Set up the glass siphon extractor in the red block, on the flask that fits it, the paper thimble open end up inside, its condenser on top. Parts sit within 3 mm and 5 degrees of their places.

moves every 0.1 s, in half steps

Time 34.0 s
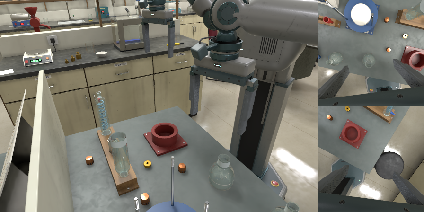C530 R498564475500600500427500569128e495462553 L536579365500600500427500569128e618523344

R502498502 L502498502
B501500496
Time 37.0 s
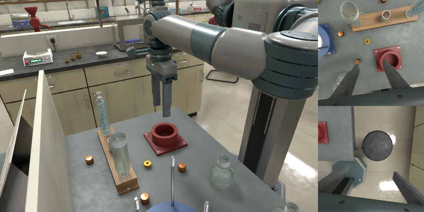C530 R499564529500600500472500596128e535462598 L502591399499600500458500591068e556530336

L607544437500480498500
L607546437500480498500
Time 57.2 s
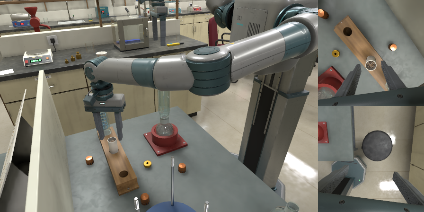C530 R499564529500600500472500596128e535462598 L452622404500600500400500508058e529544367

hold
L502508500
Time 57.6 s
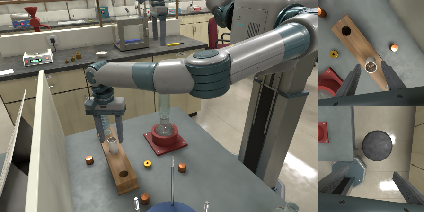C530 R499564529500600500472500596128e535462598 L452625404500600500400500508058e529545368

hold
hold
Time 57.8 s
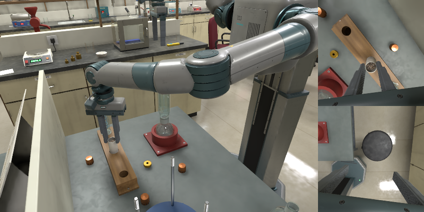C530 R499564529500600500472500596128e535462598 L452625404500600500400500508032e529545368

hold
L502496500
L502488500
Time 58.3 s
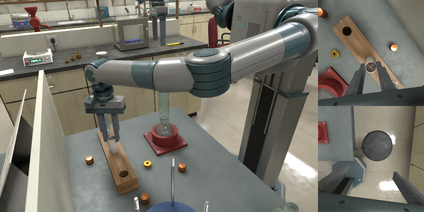C530 R499564529500600500472500596128e535462598 L452622404500600500400500508032e529544367

L504430499
L509404503
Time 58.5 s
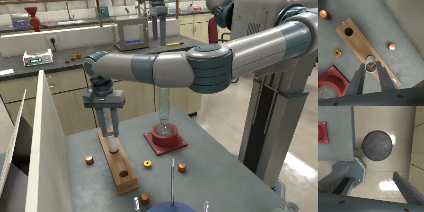C530 R499564529500600500472500596128e535462598 L452616404500600500400500508032e529541367

L517388505
L526376510
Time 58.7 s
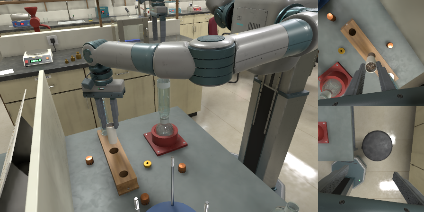C530 R499564529500600500472500596128e535462598 L454606405499600500400499508032e530536365

L535376512
L541376517e510428488
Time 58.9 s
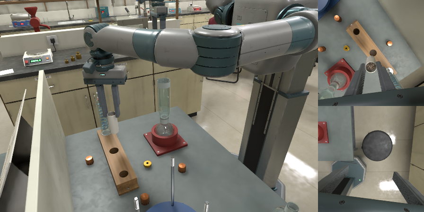C530 R499564529500600500472500596128e535462598 L457595406499600500400499508032e531530363

L546380519502500498500
L550380522
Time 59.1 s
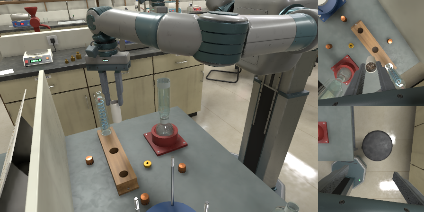C530 R499564529500600500472500596128e535462598 L461584408499600500400499508032e532524362

L555384525
L562386528
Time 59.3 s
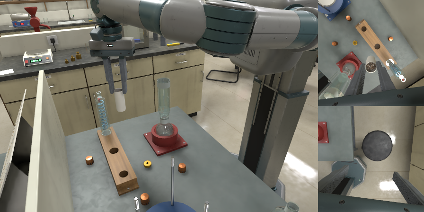C530 R499564529500600500472500596128e535462598 L465574410500600500400500508032e534518360

L566390527
L570392531
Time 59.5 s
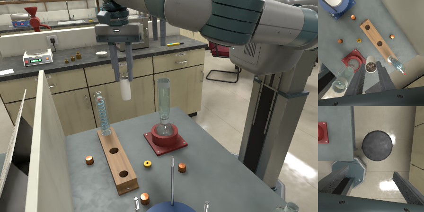C530 R499564529500600500472500596128e535462598 L471564413499600500400499508032e536513359

L575398534e524428496
L584408539e530420495
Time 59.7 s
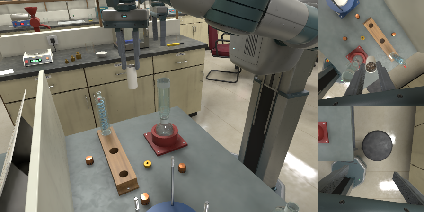C530 R499564529500600500472500596128e535462598 L477555416499600500400500508032e538507359

L592420541e532426495
L599444544
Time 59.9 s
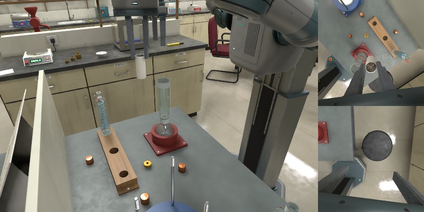C530 R499564529500600500472500596128e535462598 L485548419499600500400499508032e541499358

L597472544
L586504540
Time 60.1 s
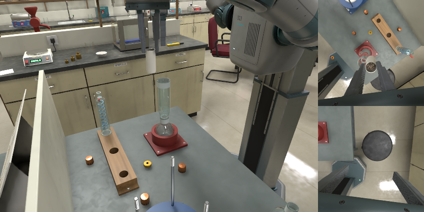C530 R499564529500600500472500596128e535462598 L494546423499600500400499508032e543496357

L570526533
L548532522
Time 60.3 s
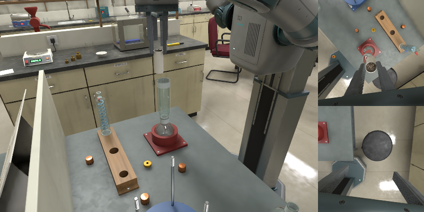C530 R499564529500600500472500596128e535462598 L500549426500600500400500508032e544496356

L531528513
L515516506
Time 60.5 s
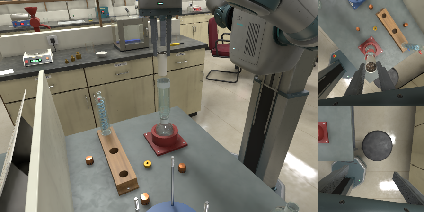C530 R499564529500600500472500596128e535462598 L502551427500600500400500508032e544498355

hold
hold
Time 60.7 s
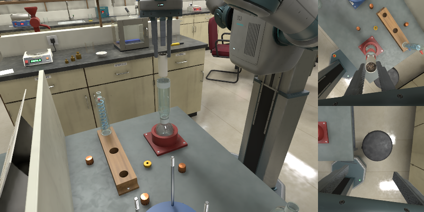C530 R499564529500600500472500596128e535462598 L502552427500600500400500508032e544498355

hold
L504506499
L504516499
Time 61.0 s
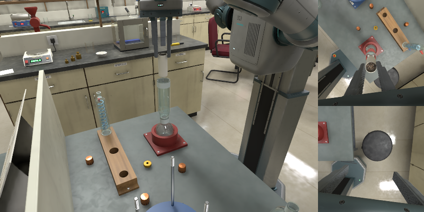C530 R499564529500600500472500596128e535462598 L502552427500600500400500508032e544498355

L504524499
L502528500
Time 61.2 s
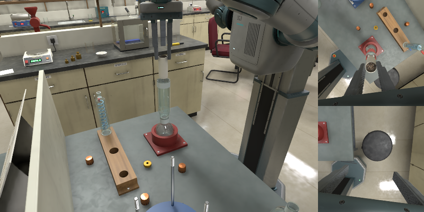C530 R499564529500600500472500596128e535462598 L502555427500600500400500508032e544500354

L502536500
L504544499
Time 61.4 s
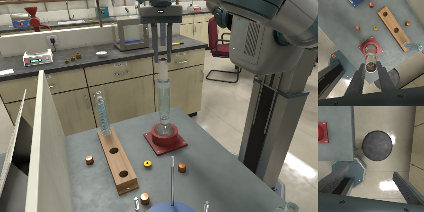C530 R499564529500600500472500596128e535462598 L502557427500600500400500508032e543501354

L504552499e495524495
L504556497e495526495
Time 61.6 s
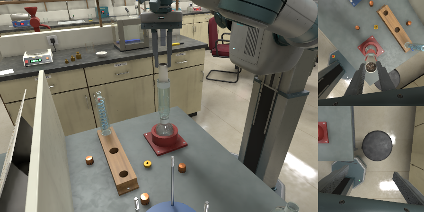C530 R499564529500600500472500596128e535462598 L502562427500600500400500508032e543504353

L504556497
L504552497
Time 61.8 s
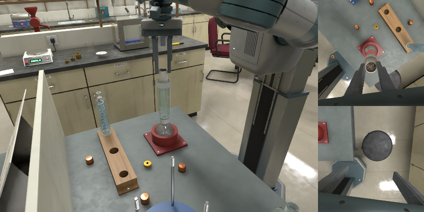C530 R499564529500600500472500596128e535462598 L502567427501600500400501508032e543506353

L502538500
L502524500
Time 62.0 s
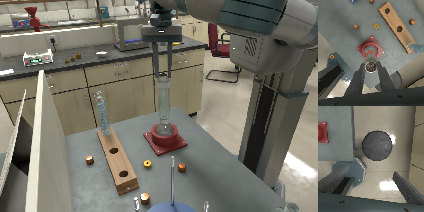C530 R499564529500600500472500596128e535462598 L502572427500600500400500508032e542508352

hold
hold
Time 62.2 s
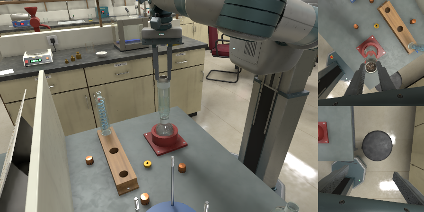C530 R499564529500600500472500596128e535462598 L502573427500600500400500508032e542509352

hold
L502500500500500500515
